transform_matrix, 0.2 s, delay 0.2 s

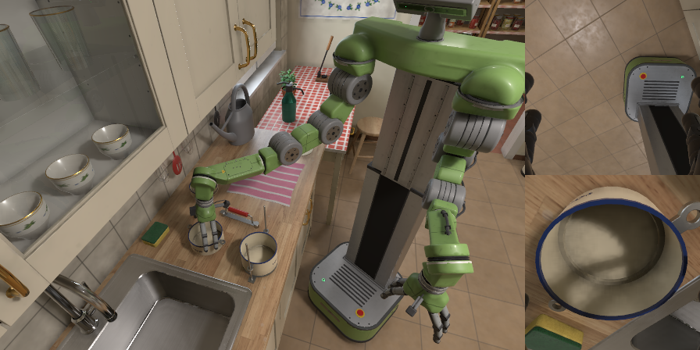R 676 -332 70, 16 -5 -99, 30 95 0, 126, tips 19 -85 140, 18 84 140, -18 84 140, -18 -84 140. L 415 329 136, 0 0 -100, 0 -100 0, 126, tips 18 74 147, 18 -74 147, -18 -74 147, -18 74 147. Base. Camera 910 357 940, -45 -60 -66, -77 64 -5
right matrix: -0.939 0.301 0.164 0.676 0.297 0.954 -0.047 -0.332 -0.171 0.004 -0.985 0.070; gripper: 0.126; thumb: 0.019 -0.085 0.140; index: 0.018 0.084 0.140; middle: -0.018 0.084 0.140; ring: -0.018 -0.084 0.140
left matrix: 1.000 -0.001 -0.001 0.415 -0.001 -1.000 0.001 0.329 -0.001 -0.001 -1.000 0.136; gripper: 0.126; thumb: 0.018 0.074 0.147; index: 0.018 -0.074 0.147; middle: -0.018 -0.074 0.147; ring: -0.018 0.074 0.147
base: 0.000 0.000 0.000

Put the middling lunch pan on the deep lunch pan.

right matrix: -0.940 0.297 0.167 0.678 0.294 0.955 -0.048 -0.333 -0.174 0.004 -0.985 0.049; index: 0.018 0.084 0.141; middle: -0.018 0.085 0.140; ring: -0.018 -0.085 0.140
left matrix: 1.000 0.000 0.000 0.414 0.000 -1.000 0.000 0.330 0.000 0.000 -1.000 0.136
base: 0.000 0.000 0.001
